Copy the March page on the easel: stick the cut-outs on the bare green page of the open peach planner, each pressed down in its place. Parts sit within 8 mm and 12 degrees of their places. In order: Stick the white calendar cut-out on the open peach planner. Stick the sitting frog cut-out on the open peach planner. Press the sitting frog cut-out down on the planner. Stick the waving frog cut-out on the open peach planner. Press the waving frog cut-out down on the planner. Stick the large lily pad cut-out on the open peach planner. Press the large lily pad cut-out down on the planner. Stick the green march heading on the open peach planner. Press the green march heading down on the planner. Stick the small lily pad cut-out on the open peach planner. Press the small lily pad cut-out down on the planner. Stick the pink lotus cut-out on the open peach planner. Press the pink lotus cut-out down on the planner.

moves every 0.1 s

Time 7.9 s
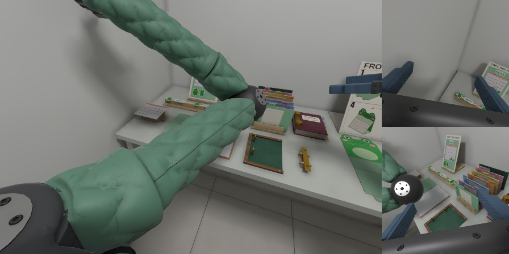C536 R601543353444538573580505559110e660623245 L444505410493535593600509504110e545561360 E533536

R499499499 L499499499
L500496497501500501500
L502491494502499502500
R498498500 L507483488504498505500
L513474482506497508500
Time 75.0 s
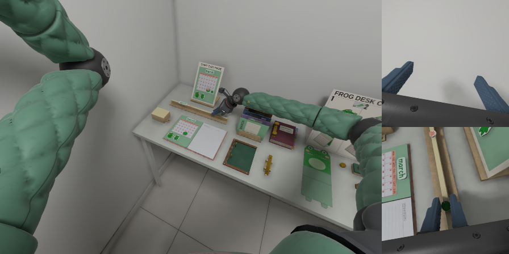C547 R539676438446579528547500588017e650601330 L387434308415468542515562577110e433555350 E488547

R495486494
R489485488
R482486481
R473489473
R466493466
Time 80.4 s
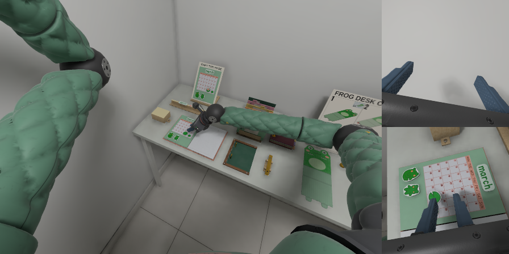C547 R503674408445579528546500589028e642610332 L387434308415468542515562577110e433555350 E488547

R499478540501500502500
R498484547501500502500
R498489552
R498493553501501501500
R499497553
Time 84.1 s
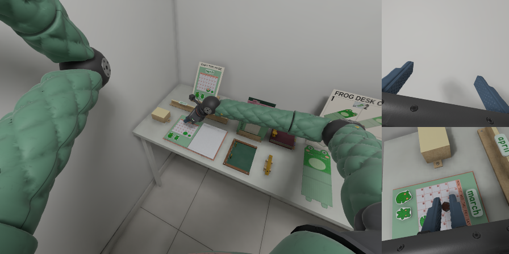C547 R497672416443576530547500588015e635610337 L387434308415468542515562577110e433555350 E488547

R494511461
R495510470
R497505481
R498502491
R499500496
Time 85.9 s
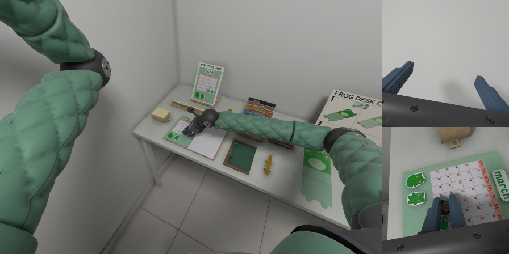C547 R495680405442576529546501589015e637615332 L387434308415468542515562577110e434555350 E488547

R499499499
hold
hold
hold
R499496499
R500494499
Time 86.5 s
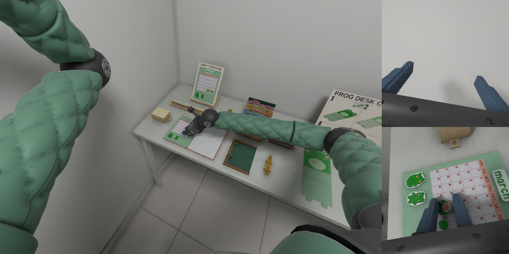C547 R495680405442576529546501589026e637615332 L387434308415468542515562577110e434555350 E488547

R501492501
R504492506
R506496508
R506502507
R504506505
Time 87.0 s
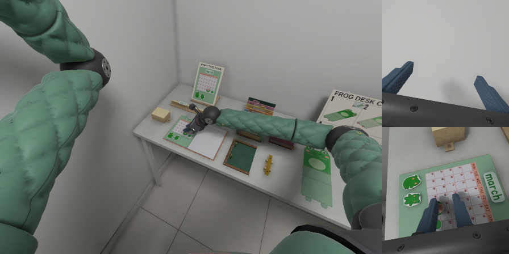C547 R497679408442576529546501589026e638614333 L387434308415468542515562577110e434555350 E488547

R501506502
R499504499
hold
hold
hold
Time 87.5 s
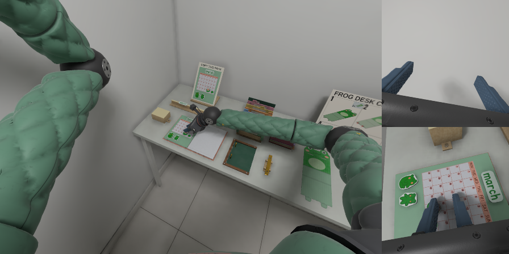C547 R498680409442576529546501589026e638614333 L387434308415468542515562577110e433556351 E488547

R499499499
R500495498
R502486497e501493504
R504476495e506488504
R510467492501500500500
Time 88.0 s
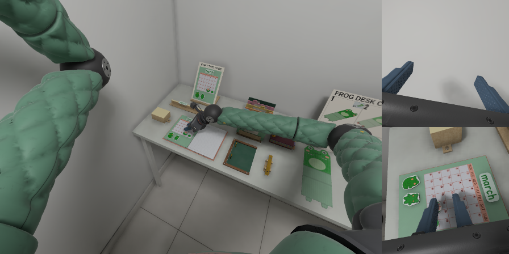C547 R499675408442576529546501589026e640611333 L387434308415468542515562577110e434555350 E488547

R515463488
R522459485501500501500
R523459483
R523461484501501501500
R520467486e520480490
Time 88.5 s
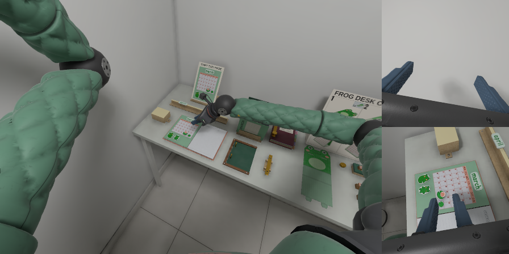C547 R509655402442575531546500589026e653600327 L387434308415468542515562577110e433555351 E488547

R514477489500500501500e514484494
R508483493
R503492496
hold
hold
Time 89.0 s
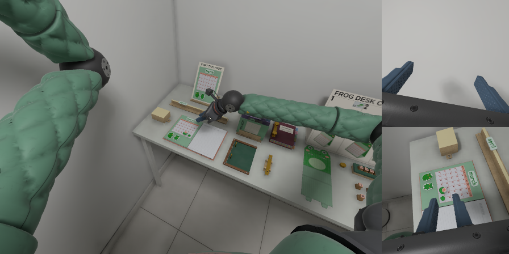C547 R514648399441575531547500589026e658595324 L387434308415468542515562577110e433555351 E488547

hold
hold
hold
hold
hold
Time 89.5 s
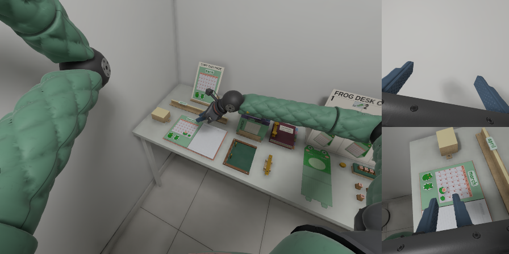C547 R514648399441574531546500589026e658595324 L387434308415468542515562577110e433555351 E488547

hold
hold
hold
hold
hold
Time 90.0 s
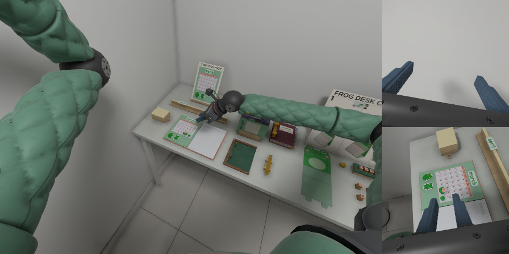C547 R514648399441574531546500589026e658595324 L387434308415468542515562577110e433555351 E488547

done
